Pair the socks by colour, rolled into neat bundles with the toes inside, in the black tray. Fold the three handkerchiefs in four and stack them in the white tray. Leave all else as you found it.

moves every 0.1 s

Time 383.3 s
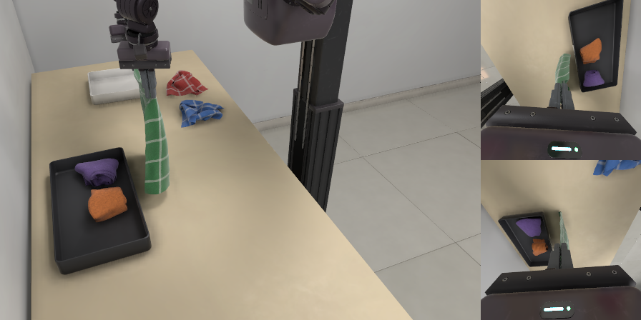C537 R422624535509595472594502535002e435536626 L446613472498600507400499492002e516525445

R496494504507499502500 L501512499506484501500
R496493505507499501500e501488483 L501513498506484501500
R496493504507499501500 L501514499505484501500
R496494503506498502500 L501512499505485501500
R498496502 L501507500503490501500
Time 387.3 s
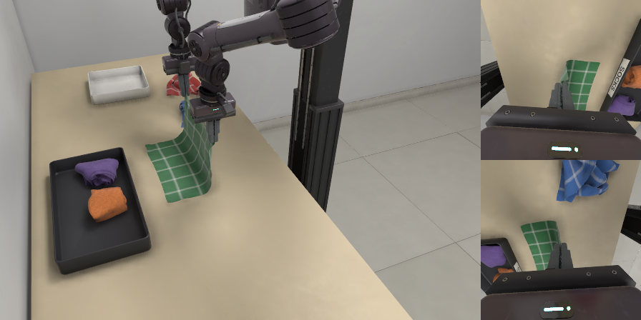C537 R456654551504600492593499537002e431545616 L482654486497600508407500463002e530552432

R516516507501500501500 L516515508
R517516507501500501500 L517515507499500499500e500515499
R517515507501500501500 L517515507498500499500
R517515507502500501500e498509489 L517515507
R517515508e499509487 L517515508499500500500
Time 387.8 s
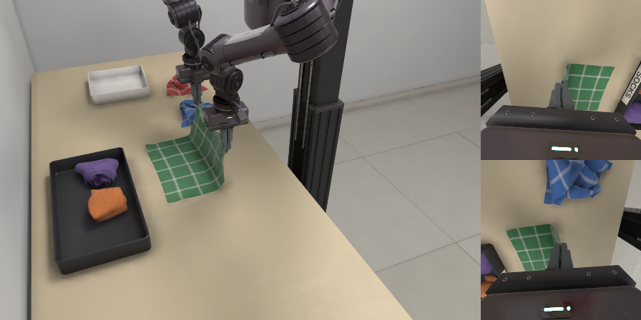C537 R464662554502600494593500537002e430552611 L490662489498600506407500463002e530558432

R517515508501500500500 L518515508499499499500
R518514508501500500500 L518514508498499499500e499516501
R519513508501500501500 L518513508e503517501
R520514509501499501500 L520514509499500500500e502514501
R521514509501499500500 L521513509499500500500e501512502
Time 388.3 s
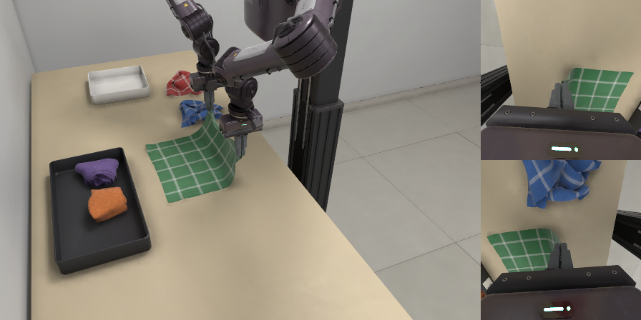C537 R475671559501600497593500538002e430559605 L501671494499600503407500462002e530566432

R521513509501500500500 L522513509e503513501
R522513509 L522513509499500500500e506515501
R523512510501500501500e503522492 L522512510498500499500e504517502
R523512510501500501500e505527496 L523512511e502514503
R524513511501500500500e505526495 L524513511e509514502
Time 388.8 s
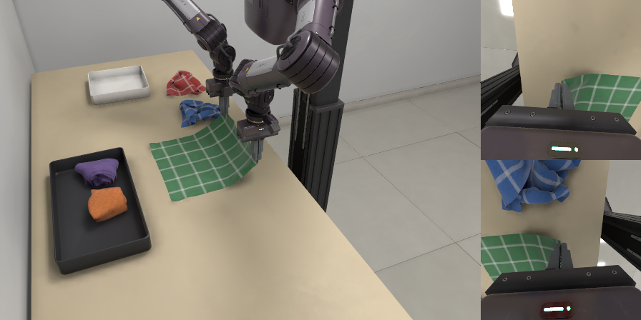C537 R487679564500600499593500537002e431571600 L513679498500600501407500462002e532574433

R523511510501500500500 L523511510499500500500e510515502
R514506506 L514506506
L505501502
R500500501
hold
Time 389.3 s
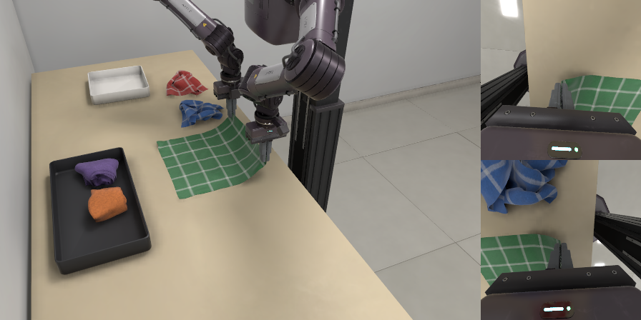C537 R492681566500600500593500537002e433576597 L518681500500600500407500462002e535577434

hold
hold
hold
R494493499501500499500 L494493499500500499500
R488487496501500498500 L488487496501500498500
R485486495501500497500 L485485495501500497500
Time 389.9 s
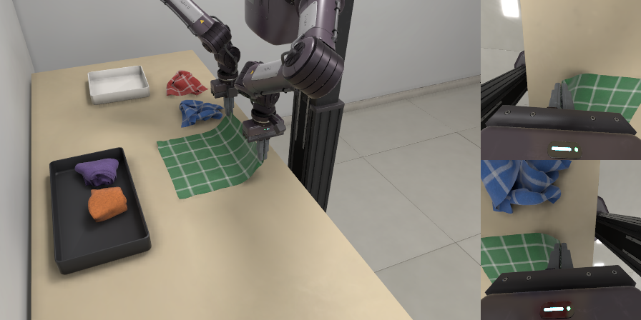C537 R489678564502600501593498537002e432573599 L515678499501600501407502462002e534576433

R485487496501500497500 L485487495501500497500
R485488495501500498500 L485488494501500497500
R485489495501499498500 L485489494501500497500
R485491494501500497500 L485491495500500497500
R485493495501500497500 L485493495500500497500
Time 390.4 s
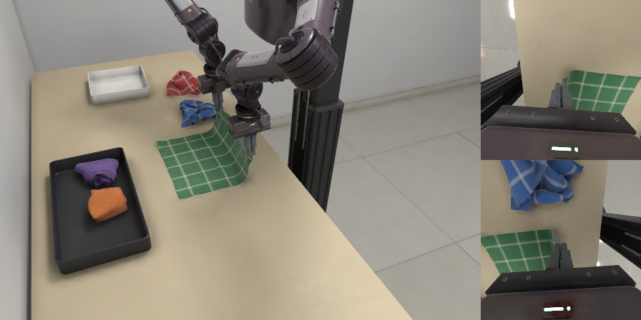C537 R481673562506600503592493537002e430566604 L507673496507600503408507463002e530572433

R485495495501500497500 L485495495501500497500
R485496495501500496500 L484496495502500496500
R484497494502500495500 L485496494502500495500
R484497494502500495500e500493500 L485497494502500495500
R485497494502500496500 L484497494502500496500
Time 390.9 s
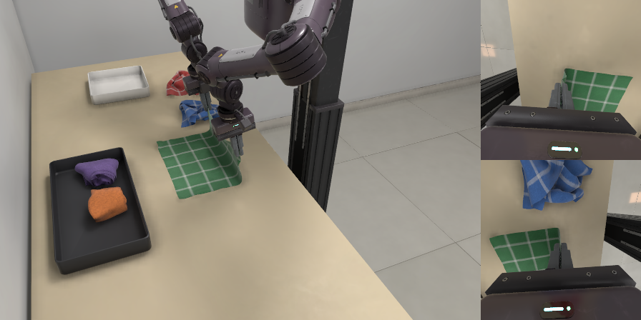C537 R471670558515599506592484537002e430562607 L498670492515599506409517463002e526570434

R485497495501500496500 L484497494502500496500
R485498495501500495500 L485498495501500495500e483496505
R485499495502500495500 L485499495501500495500
R485500495502500495500 L484500495502500496500
R485502495502500496500 L485501495502500496500
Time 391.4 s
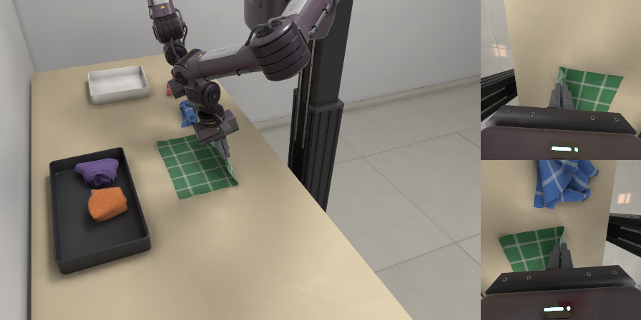C537 R463670554523597509590475536002e430561607 L489670489523597509410525464002e519569436

R485504495502500496500 L486503495502500495500e481498508
R486505495502500495500 L486505495502500495500e479494509
R486506495502500495500 L485506494501500496500e480498510
R485508495502500496500 L486507494501500496500e480501511
R486509495501500496500 L487508495502500496500e480506512
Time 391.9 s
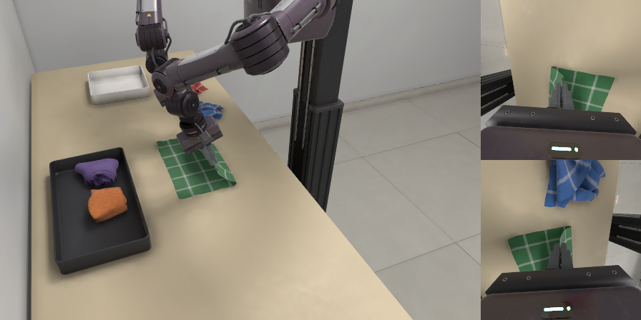C537 R453673551533594513587465535002e430563601 L480673485533594513413535465002e509568441

R487509495501500496500 L486509495502500496500
R487509495502500496500 L487510495501500495500
R487510496502500495500 L488510496501500495500
R488512496502500495500 L488512496502500496500e478505518
R487514496502500496500 L488514495502500495500e474504523
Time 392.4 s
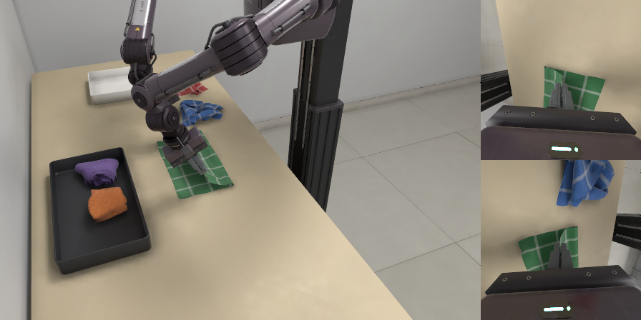C537 R446678548540590516584457534002e432568592 L473678482540590516416543466002e499572448

R488516496502500496500 L487515495502500495500e475509526
R489515497502500496500e512522474 L489514496501500496500
R494509499501500497500 L494509498
hold
L502499501500500500500
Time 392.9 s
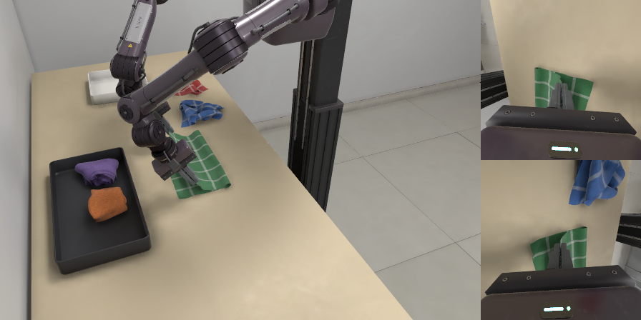C537 R441685546547586519580450532002e436575584 L467685480546587518420550468002e491575457

hold
hold
hold
hold
hold
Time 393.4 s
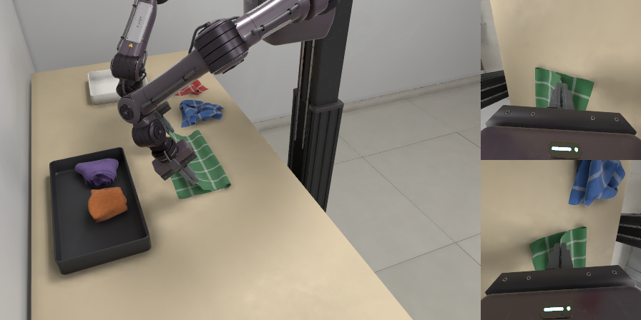C537 R441685546546587519580450532002e436575584 L467685480546587519420550468002e491575457

hold
hold
hold
R497502500 L497502499
R494505499500500499500 L493505498501500499500
R493507498 L493506498
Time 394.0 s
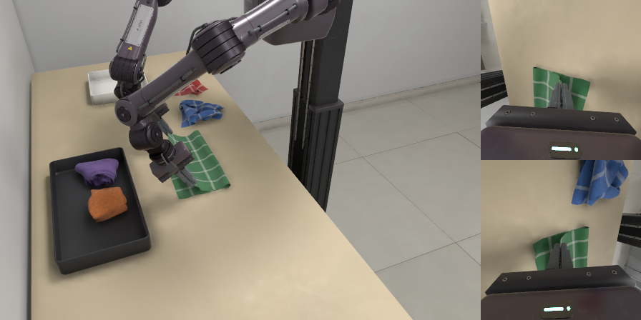C537 R440686545547586519580449532002e438576582 L466686479547586519420551468002e489577460

R493507499501500499500 L494507498500500499500
R496508499501500499500 L496508498
R498509499 L497509500500500499500
R498510501500500499500 L498510500
R498510501 L498510500500500499500
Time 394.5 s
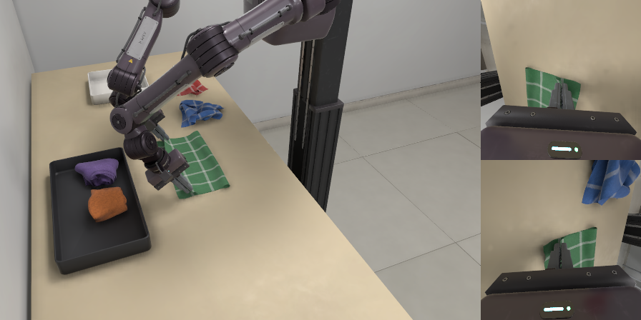C537 R436692544549585520579447532002e443583574 L463692478549585520421553468002e486582468

R500506500 L500506500
hold
hold
hold
hold
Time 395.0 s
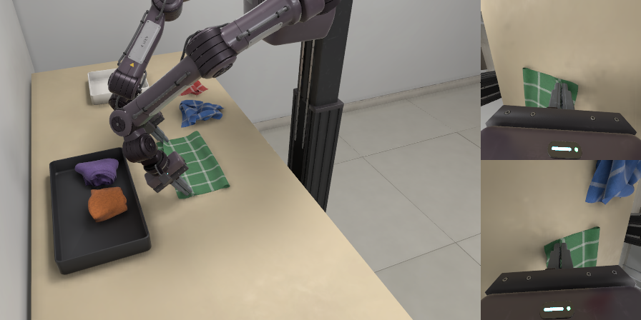C537 R436694543549585520579447532002e446585572 L462693478549585520421553468002e485584471

R502498503
R502498504 L503498502
hold
R503498502 L503498501
hold
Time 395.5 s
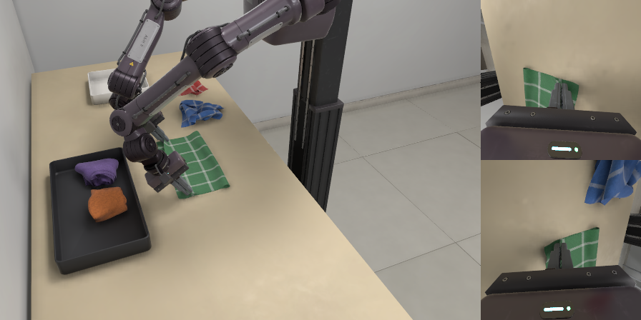C537 R436693544549585520579447532002e445584573 L462693478549585520421553468002e485584470

hold
R502498502500500500510 L502498501500500500510
R501497502 L502497501
R501496502 L501496501
R501496502500500500515 L501496501500500500514
R501497501 L501496501
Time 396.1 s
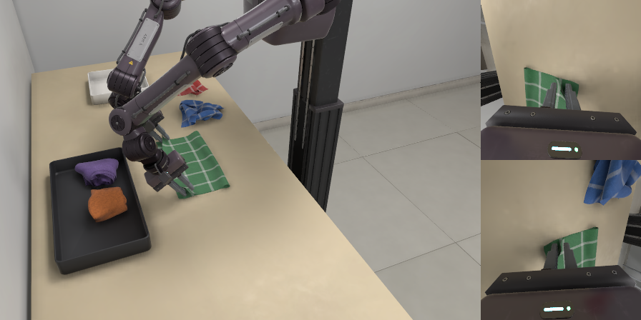C537 R436692544549585520579447532017e445584573 L462692478549585520421553468017e485583470

R500497501500500500505 L500497501500500500505
R500496501 L500497500
R498496501 L499496500
R494496499498500503500 L494495498499500504500
R490495497497500507500 L490495496497500507500
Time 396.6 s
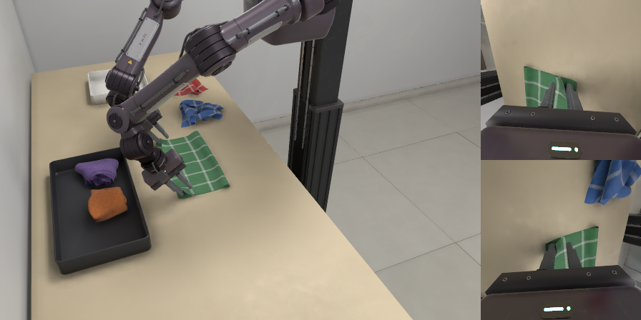C537 R434691543549585520579448532022e444583573 L460691477549585520421552468022e485582469

R487493497497500509500 L488493494496500508500
R487492497497500509500 L488492495496500509500
R490488498496500510500 L490488496496500510500
R494484498495500512500 L494484498495500512500
R496479499495500513500 L495478499495500513500
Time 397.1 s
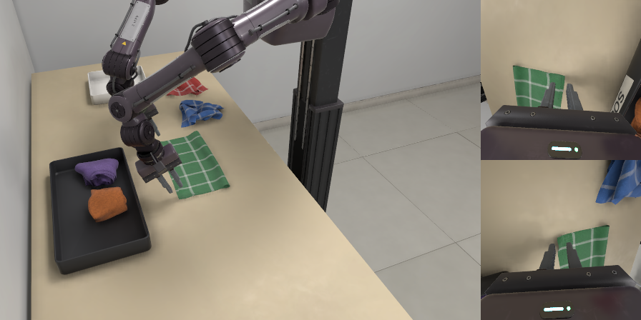C537 R427687541533594514587465535022e436574585 L454687474533594513413535465022e491574457

R497476499495500512500 L497476500496500512500
R499484499496500507500 L499484500497500507500
hold
L500500501500500500500
R500500501
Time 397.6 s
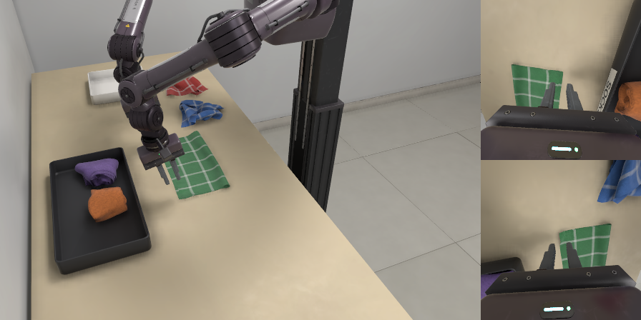C537 R426679540519598507591479537022e432568593 L452679474519598508409521463022e497569449

hold
hold
hold
R501499501
hold
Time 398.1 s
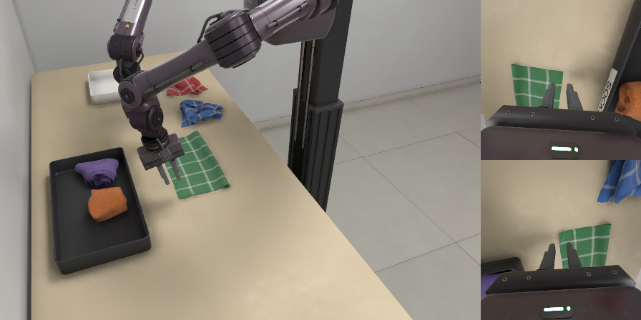C537 R426679540519598508591479537022e432568593 L452679474519598508409521464022e497569449

hold
hold
L501499501
R502498500499497501503 L504497502499497501503
R502495499497492502500 L510495505499491504500
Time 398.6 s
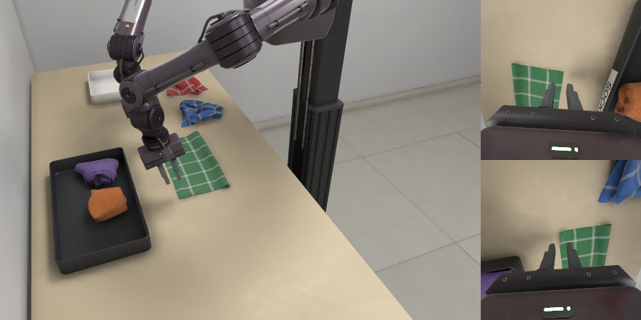C537 R426679539518598507589480540022e432567593 L453679474518598508410519460022e498568449

R502492497496488504505 L514493507498487505505
R503492496496487504500 L516492507498486505500
R503493496496487504508 L514493508498486506503
R503494495495486504500 L514494508498487505500e516498490
R502495494495486503503 L514495508498487505500e515496491
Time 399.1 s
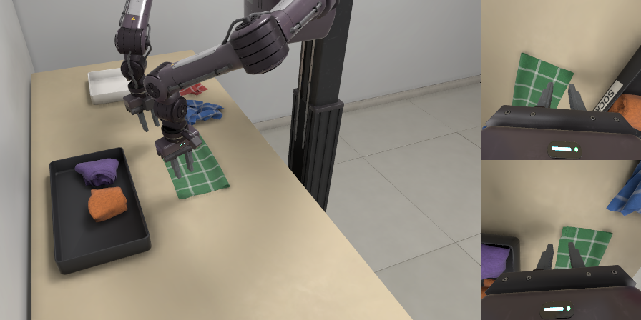C537 R427675536510599503577491563033e431563595 L461675478506600507423509437030e510567440

R503496495496487503500 L514495508498486505500e515499492
R503497494496487504500 L515496508498486505505
R504497493495487504500 L515497509498487505500
R505498493496486502504 L516499510498487504500
R504499493498486500500 L516499511499486503500
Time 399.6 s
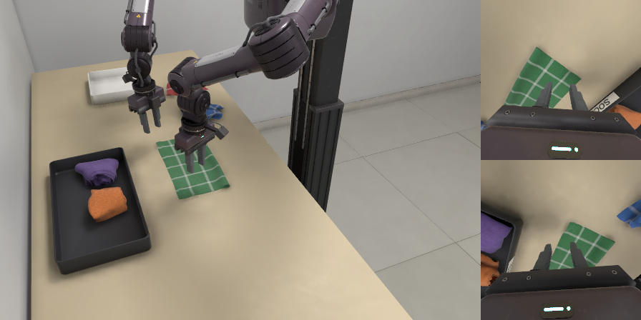C537 R429674532505600497558499581037e431560595 L469674482495600503442500419035e519568436

R505500492499486499500 L516500514500486502504
R506500491499486499500 L516500517501486501500
R505500491499486499504 L515500520501486501500
R506500490499486499500 L514501522500485501500
R506500490499486499500 L513501524500485501504
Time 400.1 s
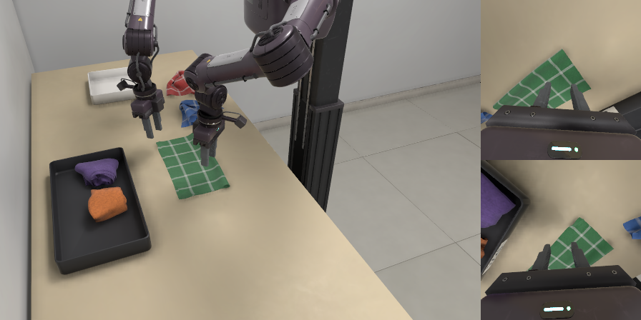C537 R432675526508600497534500594041e433559588 L477675492492600502467499406043e521571436

R506500490499485499500 L512500524501486501500
R507501489500485499504e505507486 L510501523501486501500e489507506
R507501489500486499500e506506485 L507502522500486501500
R508502488499486498500 L504502522500486501500
R508503488499485499500 L502503522500485501500
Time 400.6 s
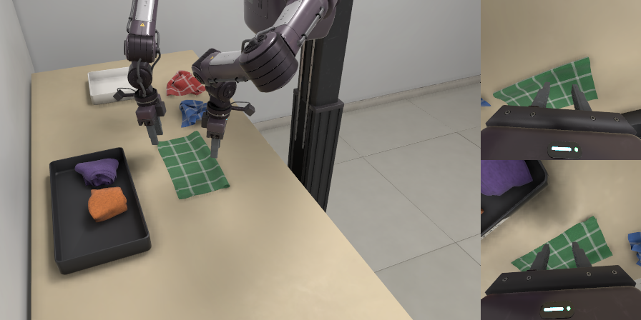C537 R435676520511599499509500600045e436561581 L481676503490599501491500400043e514576440

R509505489500484500500 L501505522500484501503
R509507489500485500500e509511483 L501507522500484501500
R510509488500485499500e510517484 L499508523500484500500
R510510487500484499500e512519483 L497510524500484500500
R510511487500484500500e514517482 L496511525500485501500
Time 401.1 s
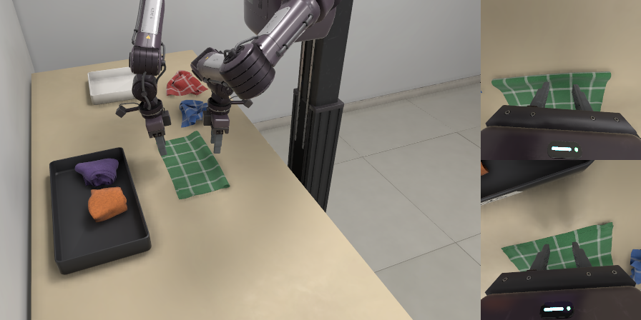C537 R440680513512599503479500598045e441567571 L480680515489599498521500402046e504585449

R511512487500485500500e516517482 L495512525500485501500
R509509490500488500500e513514486 L495509519500488501500e495521518
R505504496 L498504509500494500500e502515508
hold
L500499501
hold
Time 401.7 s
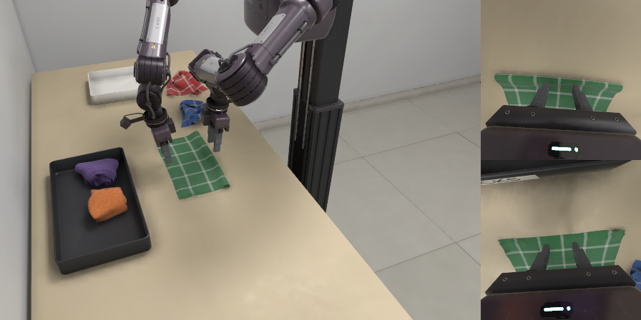C537 R443684508511599505463500593045e446572566 L478684523489599496538500407046e501593457

hold
R500499502
R499500502 L499500501
hold
hold
hold
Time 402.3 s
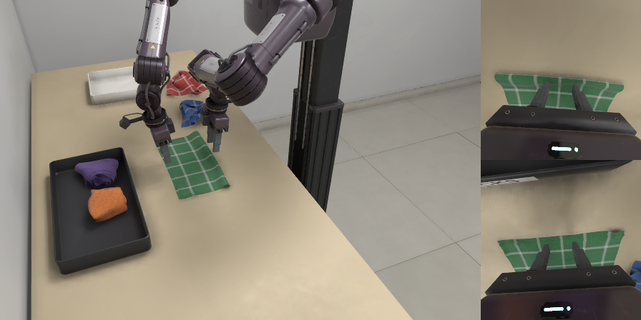C537 R442685508511599505463500593045e446572566 L478684523489599496537500407046e501593457

R501505502 L500505501500500500497
R502511502499500500497e503516500 L500510500500500500496
R502514502e505521501 L500512500
R502514502500500500500e508519499 L500512501
R502513502e508516497 L500512502
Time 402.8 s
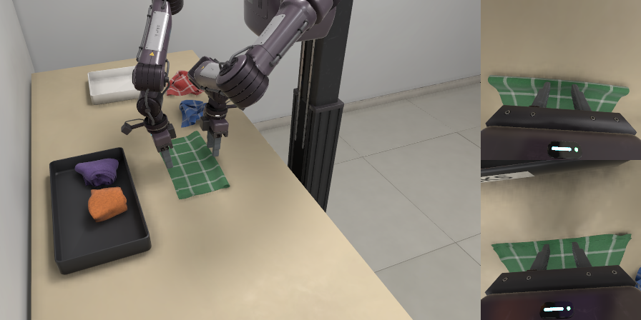C537 R443690509512599504463500593041e447579566 L477690523489599496538500407042e502595457

R502512502e507514497 L500510501e505508501
R502507502 L500505500
L500502500
L500500501500500501497
hold
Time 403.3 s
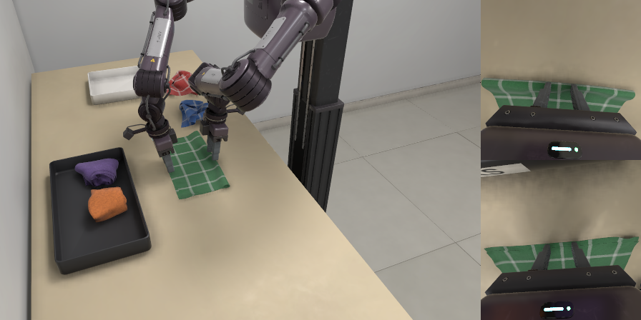C537 R443694509511599505463500593042e449583566 L477693522488599496537501407039e503597457

L501499501499500500500
hold
hold
R500501502 L500502501
R500502502 L501505501
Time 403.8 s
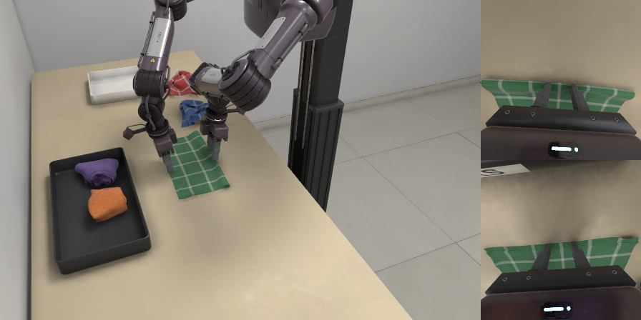C537 R443694509511599505463500593042e449583566 L477693522489599495537500407039e503597458

R501503501 L501506502
R501503501 L501506502
R502502501500500500497
hold
L500501500
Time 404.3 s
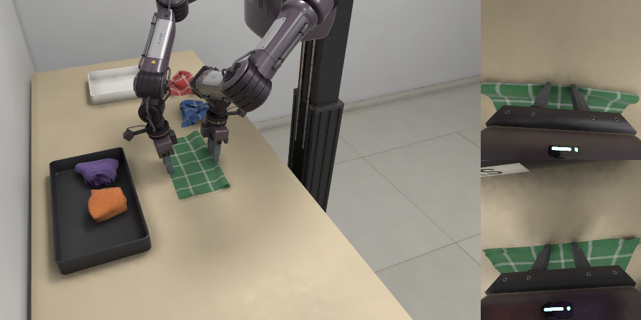C537 R443695509511599505463500593041e450583565 L477695523488599495537500407039e503598458

hold
hold
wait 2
R501502502500500500495 L500501500500500500496
hold
hold
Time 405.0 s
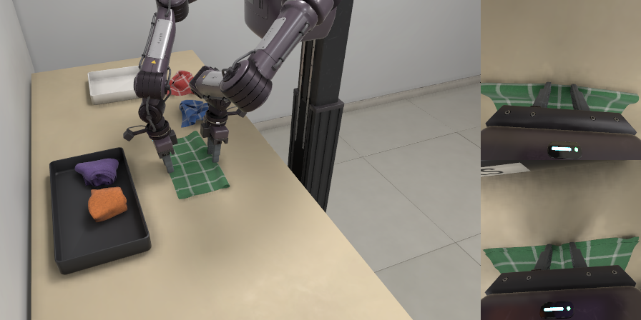C537 R443695509511599505463500593034e450583565 L477695523489599495537500407036e503598458

hold
hold
hold
R501502502500500500496 L501501501500500500495
hold
hold
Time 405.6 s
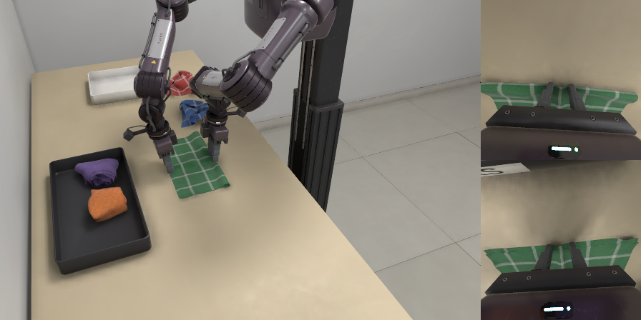C537 R443695509511599505463500593033e450583565 L477695523489599495537500407030e504598458

hold
hold
hold
R501502502500500499495 L500501501500500500496
hold
R501501502500500500500 L501501500500500500496
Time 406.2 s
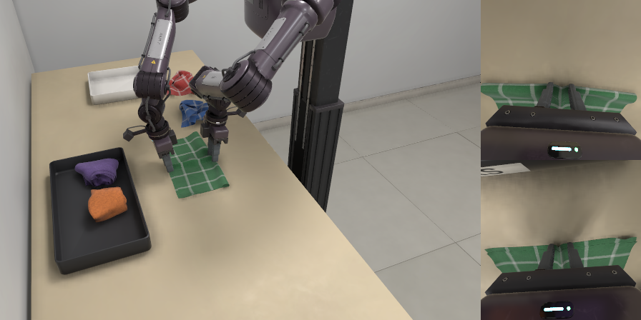C537 R443695509512599505463500593025e450583565 L477695523489599495537500407030e503598458

hold
hold
hold
R501502502500500500496 L500501501500500500495
hold
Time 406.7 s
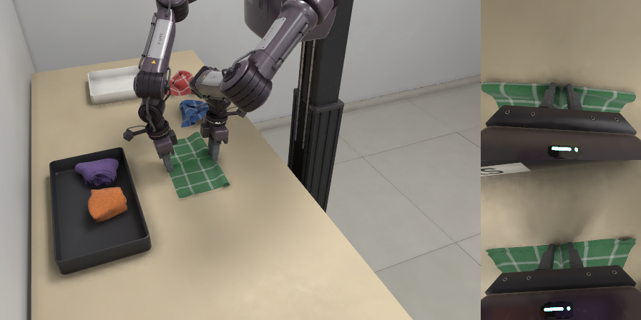C537 R443695509511599505462500593025e450583565 L477695522489599495537500407022e504598458

hold
hold
hold
hold
R501501503500500500495 L501501501500500500496
hold
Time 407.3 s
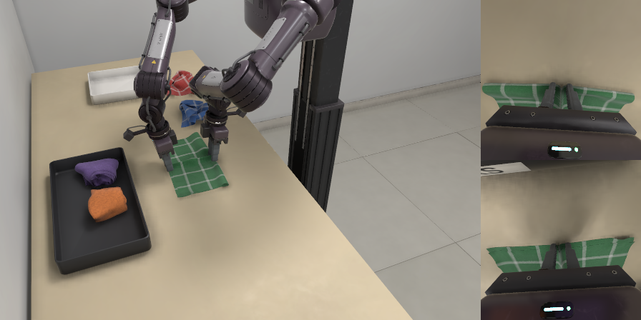C537 R443695509511599505462500593017e450583565 L477695522489599495537500407022e504598458

L500501501500500500496
hold
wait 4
R501501502500501500496 L501501501500500500495
hold
R501501502500500500496
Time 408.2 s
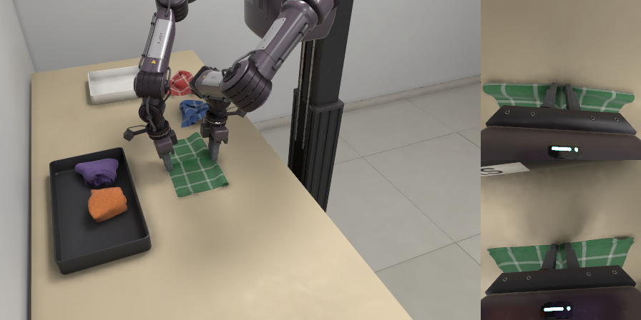C537 R443695509511599505463500593017e450583565 L477695523489599495537500407018e504598458

hold
hold
hold
R501501502500500499496 L501501501500500500496
hold
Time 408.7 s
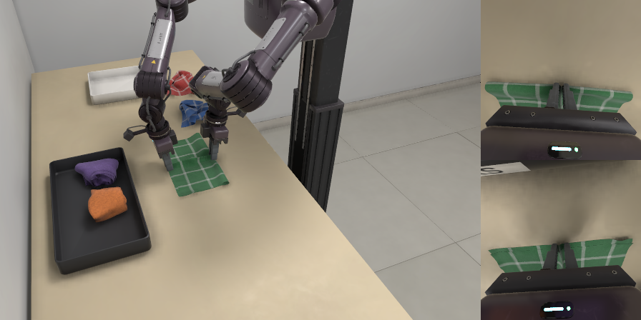C537 R443695509511599505463500593013e450583565 L477695523489599495537500407008e504598458

R501501502500500500496
R501501502500500500504
R500501502500500500510
hold
hold
R501501502500501500497 L500501501500500500497
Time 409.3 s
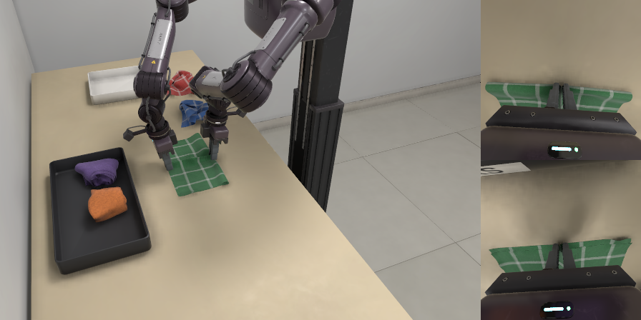C537 R443695509511599505462500593007e450583565 L477695523489599496537500407008e504598458

hold
R501501502500500500493
hold
R501501502500500500496 L501501500500500500504
R500501503
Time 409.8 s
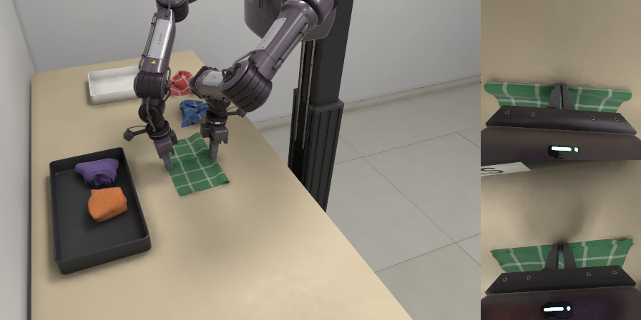C537 R443695509511599505463500593011e450583565 L477695523489599496537500407003e504598458

hold
hold
R501501502500500500497
hold
L501501501500500500497
hold
